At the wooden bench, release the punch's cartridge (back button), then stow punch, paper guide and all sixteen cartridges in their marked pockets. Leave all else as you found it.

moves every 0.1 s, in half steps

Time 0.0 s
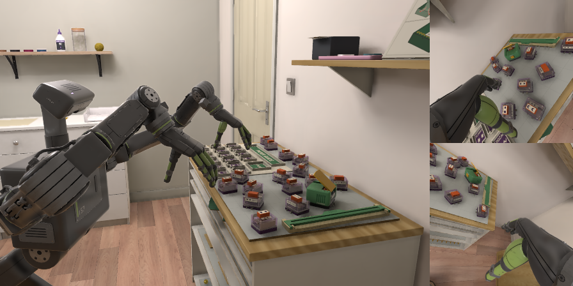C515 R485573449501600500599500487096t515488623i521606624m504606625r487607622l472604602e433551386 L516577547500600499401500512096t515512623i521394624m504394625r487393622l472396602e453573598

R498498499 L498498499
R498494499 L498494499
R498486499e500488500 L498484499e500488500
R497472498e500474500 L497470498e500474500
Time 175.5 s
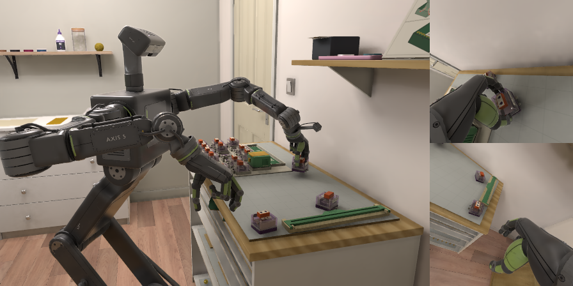C515 R502584435501600500600499506067t514506625i524588626m507588625r490541566l479539559e403546417 L588600577501600499444500417052t515486624i524419625m507419625r490460559l479461554e527531615

L450416520498524499500t501482497i499508499m499510498r500499498l500499498e470446564
L431432527497530501500t501484498i499507500m499509499e461454579
L425452531497534501500t501485498m500508499r499499498l500499499e458472586
L424470532497536501500t501484498m500509499e455488587
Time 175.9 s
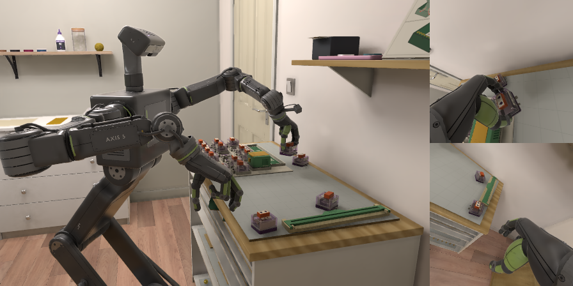C515 R501584435501600500600499506067t514506625i524588626m507588625r490541566l479539559e403545417 L575586582501600498428499431053t515487624i523418626m506419625r490459557l479460552e520522631

L428484533497538501500t501481497i500509499m500511498r500499499l500499499e452500583
L427494534498538503500t501479497i500510499r500498499e449508581
L430496534496538502500
L432496535497538501500
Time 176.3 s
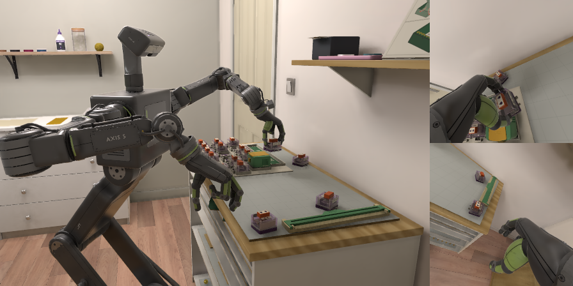C515 R501584435501600500600499506067t514506625i524588626m507588625r490541566l479539559e404546417 L560584589500600496411498454053t515487624i524419626m506419626r490457556l478459551e509523649

L436498535497536501500
L441498535499536502500t501480497i499509499
L442498536498538503500
L444498537496538502500
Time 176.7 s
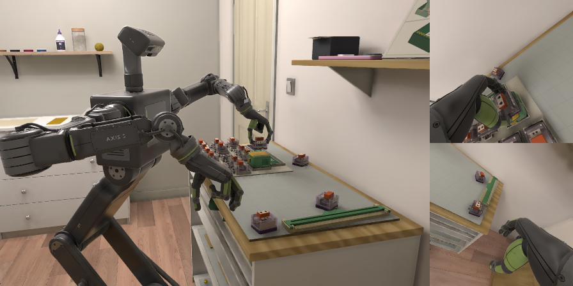C515 R501583435501600500600499506067t514506625i524588626m507588625r490541566l479539559e404546417 L548584595498600495403497476053t515487624i524419626m507419626r490457556l478458551e495532665

L447498536496538502500
L450498536499538502500
L451498537499538502500
L453498538499538502500
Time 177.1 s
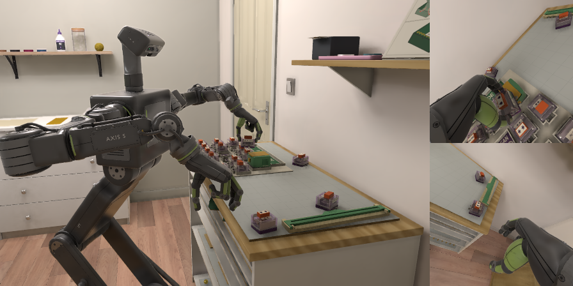C515 R501583435501600500600499506067t514506625i524588626m507588625r490541566l479539559e404546417 L537584603495600495400496504053t515487624i524419626m506419626r490457556l478458551e477547675

L459498539499536502500
L461498540498538503500e432568507
L464498539498538503500e440564500
L465498540501538503500
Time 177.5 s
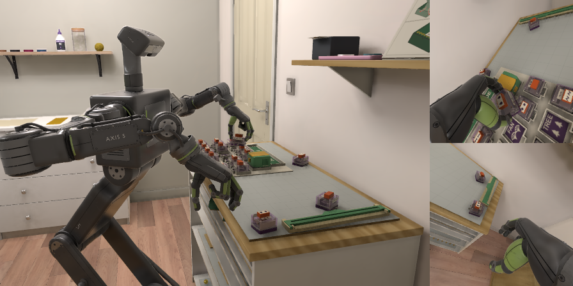C515 R501583435501600500600499506067t514506625i524588626m507588625r490541566l479539559e404546417 L528584611492600495405494531053t515487624i524419626m506419626r490457556l478458551e461561677

L469498542501538503500
L472498541501538503500
L474498541501538503500
L476498542501538503500e481524494
